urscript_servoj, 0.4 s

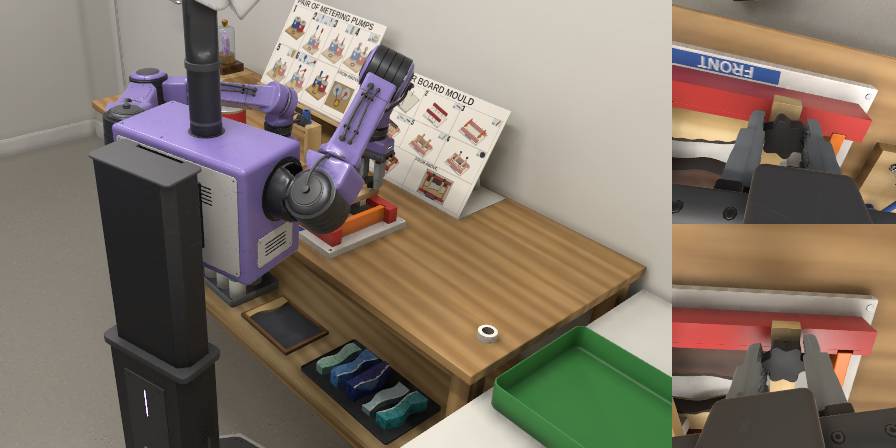R joints 133 2 29 85 -10 -64 56, 542 -83 97, 0 0 -100, -5 -100 0, 34. L joints 86 43 95 120 -54 -114 -80, 405 103 98, 0 0 -100, 25 97 0, 34. Torso joints 746. Base. Camera -906 -912 958, 72 46 -51, 56 -83 4
servoj([2.3148, 0.0265, 0.4983, 1.4913, -0.1684, -1.1112, 0.9691]) # right
rq_move(164) # right
servoj([1.5043, 0.7507, 1.6518, 2.0992, -0.9395, -1.9909, -1.3939]) # left
rq_move(164) # left
set_torso([0.746])
set_base([0.000, 0.000, 0.0000])

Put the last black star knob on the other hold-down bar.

servoj([2.4127, -0.1916, 0.2794, 1.4995, 0.2191, -1.0453, 1.8901]) # right
rq_move(254) # right
servoj([1.3145, 0.7247, 1.8471, 2.1009, -0.9176, -2.1876, -2.4767]) # left
rq_move(190) # left
set_torso([0.747])
set_base([0.000, 0.000, 0.0004])
